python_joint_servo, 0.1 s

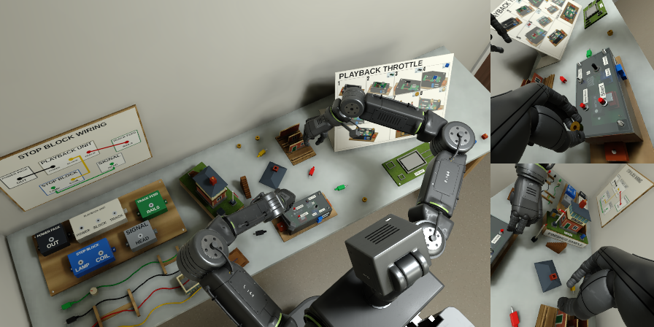R joints 106 69 -100 102 114 -62 -31, 499 -268 1039, -1 -1 -100, 51 86 -2, 8, tips 13 25 104, 13 54 105, 5 36 63, -8 34 56, -17 33 50. L joints 112 13 -124 110 82 -23 30, 415 -86 928, -1 2 -100, -28 96 2, 8, tips 12 -29 105, 19 -50 105, 5 -50 104, -9 -36 47, -19 -35 43. Torso joints 703. Base. Camera 67 393 2256, 37 -32 -87, -64 -77 2
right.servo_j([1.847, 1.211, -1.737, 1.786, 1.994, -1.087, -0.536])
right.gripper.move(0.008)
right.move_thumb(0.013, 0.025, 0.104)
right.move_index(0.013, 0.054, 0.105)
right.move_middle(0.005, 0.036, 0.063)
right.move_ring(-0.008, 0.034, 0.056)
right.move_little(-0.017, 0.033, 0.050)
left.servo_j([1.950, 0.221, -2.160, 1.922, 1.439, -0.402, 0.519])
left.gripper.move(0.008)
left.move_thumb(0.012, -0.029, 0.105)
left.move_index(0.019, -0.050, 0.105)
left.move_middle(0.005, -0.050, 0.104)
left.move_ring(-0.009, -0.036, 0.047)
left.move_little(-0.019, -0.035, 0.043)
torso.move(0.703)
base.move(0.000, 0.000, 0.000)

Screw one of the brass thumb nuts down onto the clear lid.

right.servo_j([1.847, 1.209, -1.736, 1.780, 1.997, -1.090, -0.539])
right.move_index(0.012, 0.054, 0.105)
right.move_middle(0.005, 0.036, 0.062)
right.move_ring(-0.008, 0.034, 0.055)
right.move_little(-0.018, 0.032, 0.049)
left.servo_j([1.691, 0.307, -1.890, 1.751, 1.919, -0.671, -0.458])
left.gripper.move(0.000)
left.move_thumb(0.011, -0.042, 0.101)
left.move_index(0.019, -0.048, 0.104)
left.move_middle(0.005, -0.046, 0.103)
left.move_ring(-0.009, -0.036, 0.046)
left.move_little(-0.018, -0.035, 0.042)
torso.move(0.702)
